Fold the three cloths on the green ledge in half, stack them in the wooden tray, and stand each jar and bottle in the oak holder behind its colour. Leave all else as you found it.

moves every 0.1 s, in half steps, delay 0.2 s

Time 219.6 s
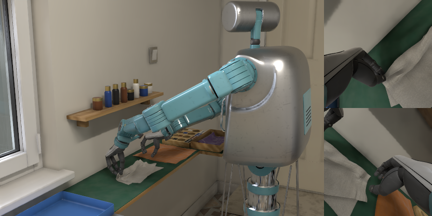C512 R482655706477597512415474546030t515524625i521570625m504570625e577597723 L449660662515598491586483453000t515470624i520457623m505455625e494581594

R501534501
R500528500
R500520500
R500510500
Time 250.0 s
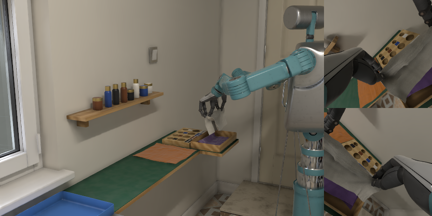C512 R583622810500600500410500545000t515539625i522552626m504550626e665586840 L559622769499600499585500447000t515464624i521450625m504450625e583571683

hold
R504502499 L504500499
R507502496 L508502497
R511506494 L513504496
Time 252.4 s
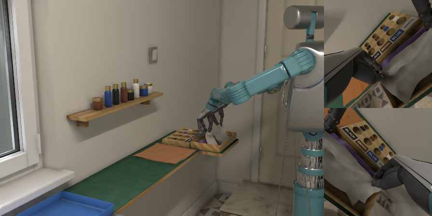C512 R581647811519598491412521542000t515539625i522552626m504550626e662590832 L558647771518598490583479449000t515465624i521450625m504450625e586579694

R480524512 L479522510500500500500
R485520510 L485518510
R487514507 L487516507
R490510504 L490512504
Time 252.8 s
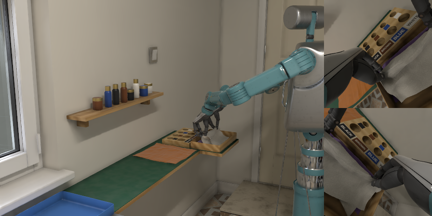C512 R577652814519598491412521542000t515539625i522552626m504550626e659589828 L554652773518598489583479449000t515465624i521450625m504450625e587580699

R493508504 L493508502
L497504503
hold
L500500500
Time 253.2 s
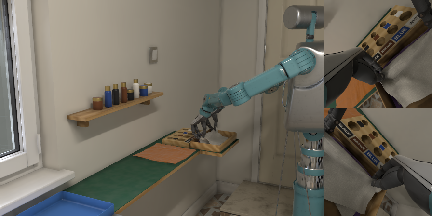C512 R575654815519598491412521542000t515539625i522552626m504550626e658589826 L552654774518598489583479449000t515465624i521450625m504450625e587581701

hold
R500502500
hold
Rt501511496i499492497m500498498 Lt501492498i500505498m500500499
Rt501501498i500501499m500506499 Lt500499499i500497500m500493500
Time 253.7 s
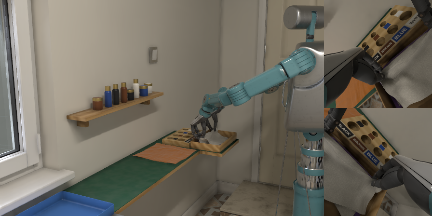C512 R575655815519598491412521542000t515539625i522552626m504550626e657589826 L552655774518598489583479449000t515465624i521450625m504450625e587581701

Rt500491499i500512500m500510499 Lt500506500i500487500m500489500
Rt500487500i499515500m500515501 Lt500510500i500484500m500489500
Rt500486501i499515500m500513501 Lt500511501i500485500m500488501
Rt500492500i500507499 Lt500506501i500492500
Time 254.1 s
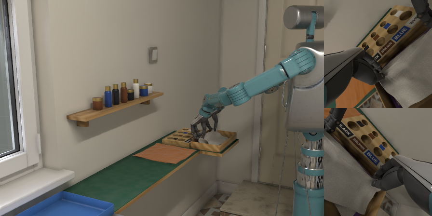C512 R575655815519598491412521542006t515536624i522557626m504557625e657589826 L552655774518598489583479449008t515466624i521443625m504443625e587581701

Rt500497500 Lt500502500i500498500
hold
hold
hold
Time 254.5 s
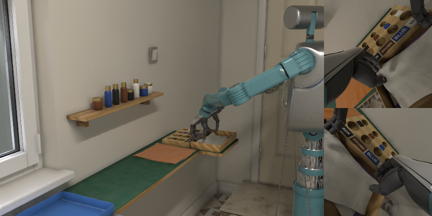C512 R575655815519598491412521542027t515526624i521567625m504568626e657589826 L552655774518598489583479449026t515474624i521432625m504433626e587581701

hold
Ri500500501
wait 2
R499498501500500503500 L499500501500500503500
R496496504503500506500 L496498501501500504500
R493494507504500507500 L492494503504500507500
R490490507504500510500 L487490504506500511500
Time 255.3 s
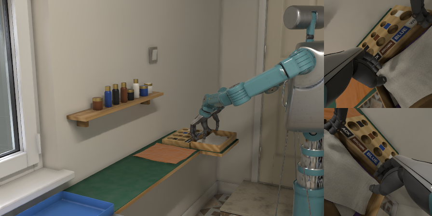C512 R574654815518598491412520542027t515526624i521567626m504568626e658589827 L552654775517598490584480449026t515474624i521433625m504433626e587581701

R485482510506500514500e504496515 L483482509507500513500
R482474510507500515500 L482474510509500514500
R492462506507500515500 L490462504509500514500
R506456497506500514500 L504454496507500513500e490484468
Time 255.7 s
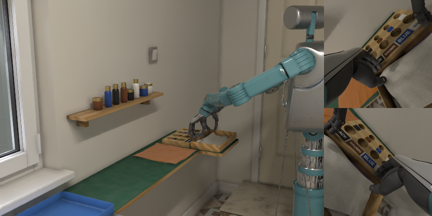C512 R571651817509599496410510543027t515526625i521567626m504568626e659589829 L548652776509599494585489448026t515474624i521433625m504433626e587581699

R517454491504500510500 L517452491507500510500
R524456487503500506500 L522456488504500507500
R531466483 L531466483
R536476480 L536476480
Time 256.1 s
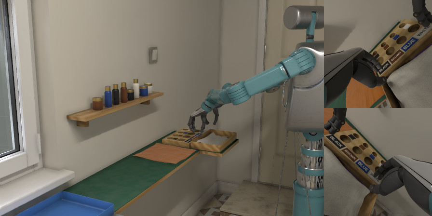C512 R573642817500600500410500543027t515526624i521567626m504568626e663590835 L549642776500600500585500448026t515474624i521433625m504433626e585578692

R535484481 L536486480
R531492483 L531492483
R524496487 L524496487
R517500491 L517498491
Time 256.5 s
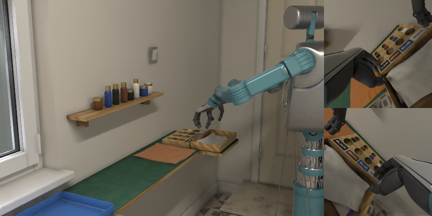C512 R580637813500600500410500543027t515526624i521567626m504568626e668591838 L557637771499600500585501448026t515474624i521433625m504433626e585578686

R508500494 L508500494
hold
R500500500
hold
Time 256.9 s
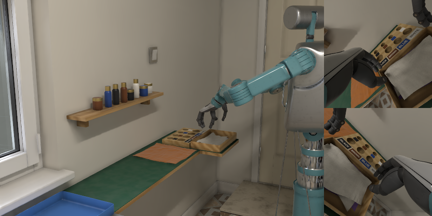C512 R583637811500600500410500543027t515526624i521567626m504568626e669592838 L560637770499600500585500448026t515474624i521433625m504433626e586578684

Ri500501500
Rt515506500i500513501m500505501
Rt539524492i502537497m500520505
Rt550543477i504559484m500551499
Rt538557462i504558476m501575479
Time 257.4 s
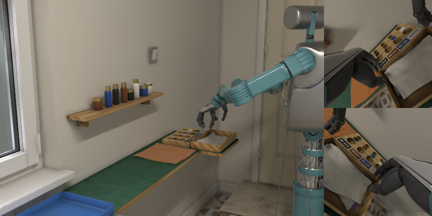C512 R583637811500600500410500543029t522528625i522574627m504570626e669592838 L560637770500600500585500448026t515474624i521433625m504433626e586578684

Rt506560454i503540475m501563473
Ri502519484
Rt490520484i501505495m500507494
Rt493504499i501497504m500490509
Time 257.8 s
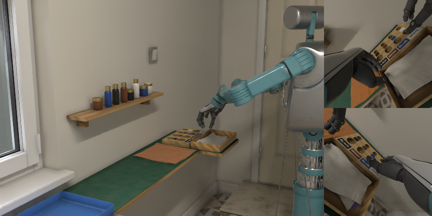C512 R583637811500600500410500543036t568591583i526637603m504646609e669592838 L560637770500600500585500448026t515474624i521433625m504433626e586578684

Rt496492510i501488511m500447522
Rt489485516i502478517m501403498
Rt480480516i502478515m501405457
Rt479483511i502483510m500440442
